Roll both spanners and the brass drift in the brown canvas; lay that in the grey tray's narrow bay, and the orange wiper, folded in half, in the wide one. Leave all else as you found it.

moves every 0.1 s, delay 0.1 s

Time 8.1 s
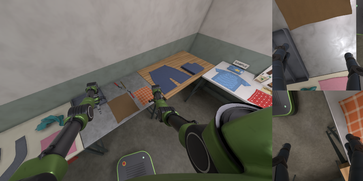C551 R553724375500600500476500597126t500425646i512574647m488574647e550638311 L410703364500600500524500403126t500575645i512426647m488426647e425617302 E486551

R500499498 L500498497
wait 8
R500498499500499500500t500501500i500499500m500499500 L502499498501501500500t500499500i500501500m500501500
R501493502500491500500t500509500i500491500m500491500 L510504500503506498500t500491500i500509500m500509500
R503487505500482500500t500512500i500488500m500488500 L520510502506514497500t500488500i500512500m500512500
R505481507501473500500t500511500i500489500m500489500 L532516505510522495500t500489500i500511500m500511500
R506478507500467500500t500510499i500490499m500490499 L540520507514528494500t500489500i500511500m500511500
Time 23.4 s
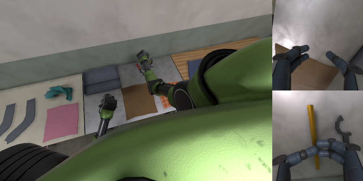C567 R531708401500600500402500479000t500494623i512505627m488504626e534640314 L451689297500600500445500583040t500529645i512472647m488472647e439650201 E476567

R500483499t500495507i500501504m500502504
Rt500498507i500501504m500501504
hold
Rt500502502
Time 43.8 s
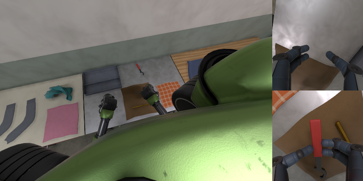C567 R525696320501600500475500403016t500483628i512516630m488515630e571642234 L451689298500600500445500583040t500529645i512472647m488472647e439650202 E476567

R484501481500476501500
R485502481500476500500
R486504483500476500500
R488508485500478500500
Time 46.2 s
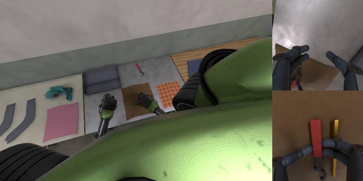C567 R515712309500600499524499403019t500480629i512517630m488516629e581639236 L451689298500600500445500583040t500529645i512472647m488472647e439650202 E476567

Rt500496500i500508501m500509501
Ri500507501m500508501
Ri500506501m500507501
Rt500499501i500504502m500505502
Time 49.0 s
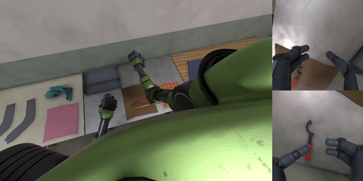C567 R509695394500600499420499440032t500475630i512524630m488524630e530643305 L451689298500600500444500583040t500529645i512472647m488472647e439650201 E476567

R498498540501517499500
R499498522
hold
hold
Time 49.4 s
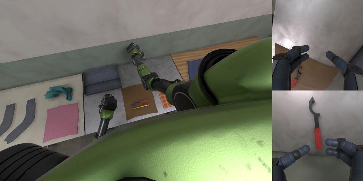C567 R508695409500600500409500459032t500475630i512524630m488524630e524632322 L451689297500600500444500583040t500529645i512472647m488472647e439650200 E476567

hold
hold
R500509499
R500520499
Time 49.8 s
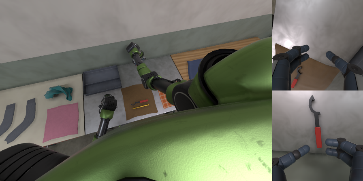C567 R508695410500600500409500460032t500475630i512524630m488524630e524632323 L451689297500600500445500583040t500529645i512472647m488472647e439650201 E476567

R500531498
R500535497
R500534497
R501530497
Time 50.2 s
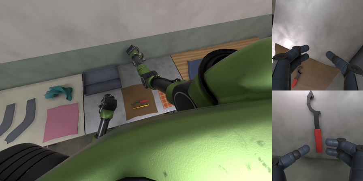C567 R508705409501600500409500460032t500475630i512524630m488524630e523630324 L451689297500600500445500583040t500529645i512472647m488472647e439650201 E476567

R501526498
R501521499
R500514499
hold
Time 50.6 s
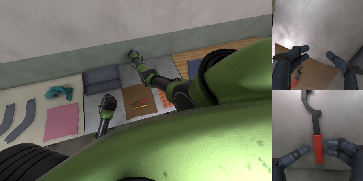C567 R508713409501600500409500459032t500475630i512524630m488524630e522628326 L451689297500600500445500583040t500529645i512472647m488472647e439650201 E476567

hold
hold
hold
Rt500504500i500496500m500496500
R500502498i500495500m500495500
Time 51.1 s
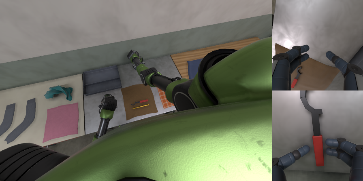C567 R508714410501600500409501460032t500475629i512524630m488524630e522627327 L451689298500600500445500583040t500529645i512472647m488472647e439650201 E476567

hold
Rt500504501i500495500m500495500
Rt500504501i500495500m500495500
Ri500495500m500495500
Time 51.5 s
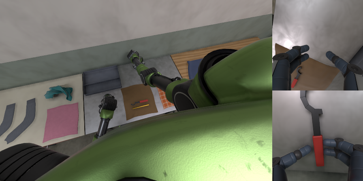C567 R508714410501600500409501459022t500480628i512519630m488518631e522627327 L451689298500600500445500583040t500529645i512472647m488472647e439650201 E476567

Rt500504501i500495500m500495500
Rt500500501i500499499m500499499
Rt500503498i500498498m500498498
Rt500506496i500496497m500496497
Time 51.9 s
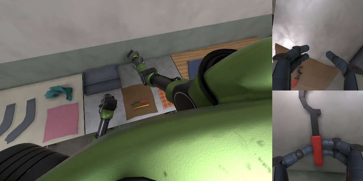C567 R508714410501600500409501460018t500482629i512516631m488516631e522627327 L451689298500600500445500583040t500529645i512472647m488472647e439650201 E476567

R500501498t500508496i500495497m500495497
R500497498t500507497i500495498m500495498
R500493498t500506498
R500488498
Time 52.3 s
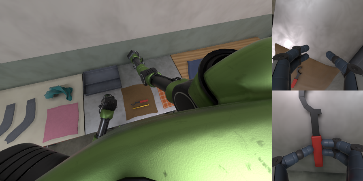C567 R508714409501600500409501459016t500483627i512516630m488516630e522628327 L451689298500600500445500583040t500529645i512472647m488472647e439650201 E476567

R500484499i500494498m500494498
R500478499
R500472499
R500470499
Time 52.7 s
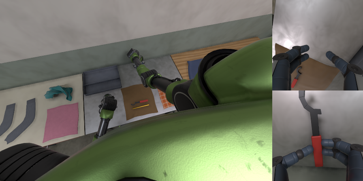C567 R508708409500600500409500459016t500483628i512515630m488515630e523630324 L451689297500600500445500583040t500529645i512472647m488472647e439650201 E476567

R501474499
R501483499
R501490499
R500496499
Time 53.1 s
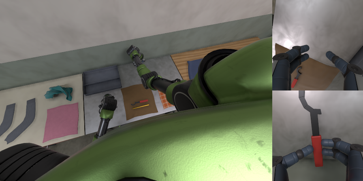C567 R508701409500600500409500459016t500483628i512515630m488515630e524632323 L451689297500600500445500583040t500529645i512472647m488472647e439650201 E476567

hold
hold
R499495489500496500500
R499491477500492500500
R498486460500486500500
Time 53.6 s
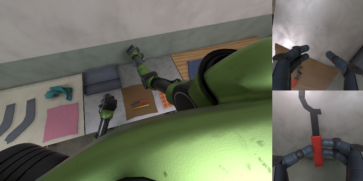C567 R508701409500600500409500459016t500483628i512515630m488515630e524632322 L451689297500600500445500583040t500529645i512472647m488472647e439650201 E476567

R498483448500481500500
R497486440500477500500
R497490436500476500500
R497496435499476500500
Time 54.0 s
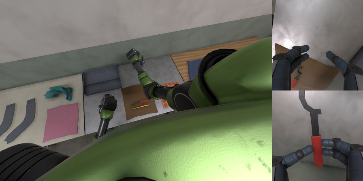C567 R507696392500600501420501440016t500483628i512515630m488515630e531646300 L451689297500600500445500583040t500529645i512472647m488472647e439650201 E476567

R497499435499475500500
R497501436499475500500
R496501436500475500500
R496501435500475500500
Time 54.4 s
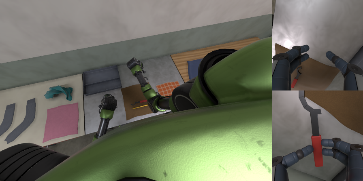C567 R506695374500600500438500422016t500483628i512515630m488515630e537651285 L451689298500600500445500583040t500529645i512472647m488472647e439650201 E476567

R496501435500476500500
R497502435499476501500
R497502436499476501500
R497502436499475500500
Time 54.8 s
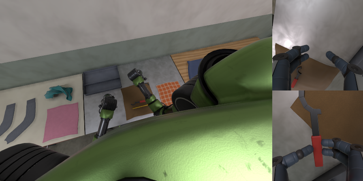C567 R504696353501600501462501408016t500483628i512515630m488515630e547653267 L451689298500600500445500583040t500529645i512472647m488472647e439650201 E476567

R497501436500475500500
R497501435500475500500
R497501435499475501500
R497502436499475501500
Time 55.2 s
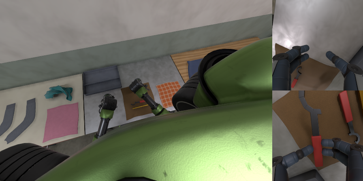C567 R503696329501600501493501400016t500483628i512515630m488515630e565649251 L451689298500600500445500583040t500529645i512472647m488472647e439650201 E476567

R497503438499476501500
R497512447499480500500
R498521459499485500500
R499530475499491500500
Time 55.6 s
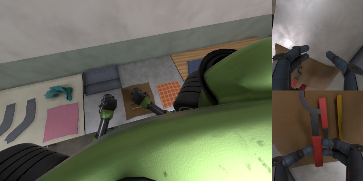C567 R502698310501600501518501402016t500483628i512515630m488515630e580644250 L451689298500600500445500583040t500529645i512472647m488472647e439650202 E476567

R500532488
R500529496
R499523499
R499514499
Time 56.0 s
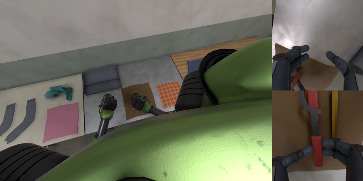C567 R502708306501600500524500403016t500483628i512515630m488515630e582643250 L451689298500600500445500583040t500529645i512472647m488472647e439650201 E476567

R500507499
hold
hold
hold
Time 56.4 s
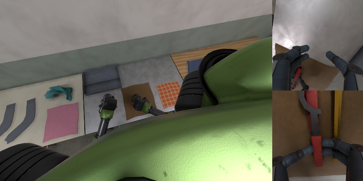C567 R502711306500600500524500403016t500483628i512515630m488515630e582643250 L451689298500600500445500583040t500529645i512472647m488472647e439650201 E476567

Rt500504499i500495498m500495498
Rt500502499i500498499m500498499
Rt500499500i500501500m500501500
Rt500498499i500502500m500502500
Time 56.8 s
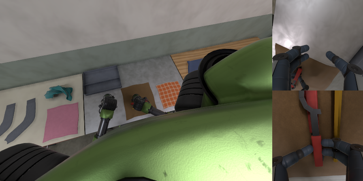C567 R502711306500600500524500403016t500482629i512515631m488515630e582643250 L451689298500600500445500583040t500529645i512472647m488472647e439650201 E476567

Rt500497500i500504500m500504500
Rt500496500i500505500m500505500
Rt500495501i500507500m500507500
Ri500505500
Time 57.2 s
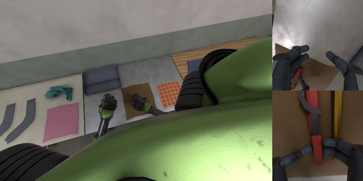C567 R502711306500600500524500403024t500479628i512520631m488520631e582643250 L451689298500600500445500583040t500529645i512472647m488472647e439650202 E476567

hold
hold
R500499500
R500492500t500499500
R500483500
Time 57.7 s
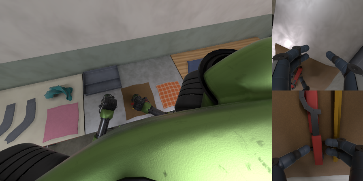C567 R502711306500600500524500403031t500476629i512524631m488524631e582643250 L451689298500600500445500583040t500529645i512472647m488472647e439650201 E476567

R500471500
R499463499
R500462499
R500466499
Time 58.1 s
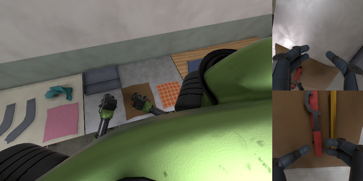C567 R502700306500600500524500403032t500475629i512524631m488524631e583643250 L451689298500600500445500583040t500529645i512472647m488472647e439650202 E476567

R500478500
hold
hold
R500499499
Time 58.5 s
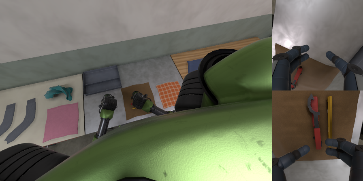C567 R502695306500600500524500403032t500475629i512524631m488524631e583643250 L451689298500600500445500583040t500529645i512472647m488472647e439650202 E476567

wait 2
Rt500498503i500502502m500502502
Rt500487511i500513510m500512510
Rt500469518i500531517m500530517
Rt500458514i500539514m500539514
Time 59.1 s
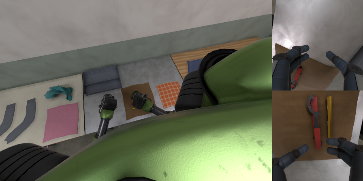C567 R502695306500600500524500403045t500468636i512530637m488530637e583643250 L451689298500600500445500583040t500529645i512472647m488472647e439650202 E476567

Rt500464506i500534507m500534507
hold
Rt500490498i500512499m500512499
hold
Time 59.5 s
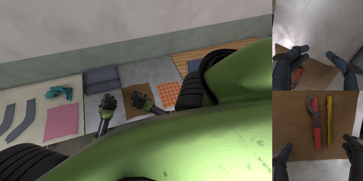C567 R502695306500600500524500403126t500427646i512570647m488570647e583643250 L451689298500600500445500583040t500529645i512472647m488472647e439650202 E476567

Rm500504499
R502500496t500509500i500491500m500491500 L503501494t500506500i500495500m500495500
R506499488500499500500t500513500i500488500m500488500 L509503485
R511500476t500512500m500489500 L517506472500499500500t500505500
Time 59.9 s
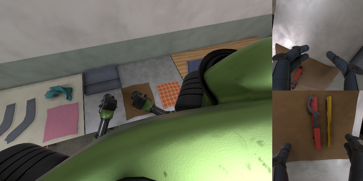C567 R502695304500600500524500403116t500433646i512566648m488566647e584643250 L452689296500600500444500583046t500532645i512469647m488469647e438649200 E476567

R516500464500498500500t500511500i500491499m500490499 L526508459
R517500461t500512500i500490500m500490500 L532510450500498500500
R516499464t500512500i500489500m500489500 L534512445
R511499475500499500500t500511500i500489500m500488500 L532511449
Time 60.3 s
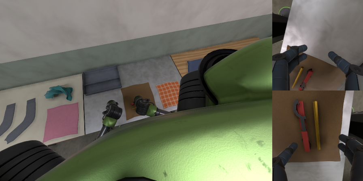C567 R507695293500600500526500403090t500447646i512554647m488554647e595638258 L461692282500600501443499582050t500534645i512467647m488467647e426646195 E476567

R506500486t500511500i500489500m500489500 L526510457499499500500
Rt500512500i500489500m500489500 L518507470
Rt500511500i500489500m500488500 L510504483
Rt500506500i500488500m500489500
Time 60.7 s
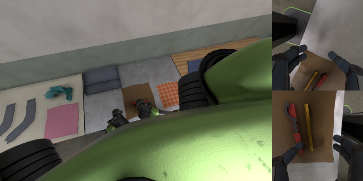C567 R509695290500600500526500404068t500458646i512543647m488542647e599636262 L468695271499600500442499582050t500534645i512467647m488467647e417644196 E476567

Rt500505500i500495500m500495500 L502500497
Rt500504500i500495500m500496500
Rt500504499i500498499
Rt500502500i500497500 B500499499
